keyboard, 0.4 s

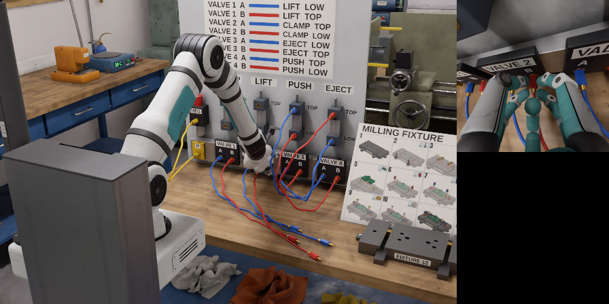R 90 731 1659, 15 66 73, 7 73 -68, 24, tips 0 -24 147, 23 -7 147, 8 12 147, 12 -17 93, -14 -4 146. Base. Camera 799, -1 38 93, 100 3 0

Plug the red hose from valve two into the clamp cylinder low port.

> a12 r29 s37 k1
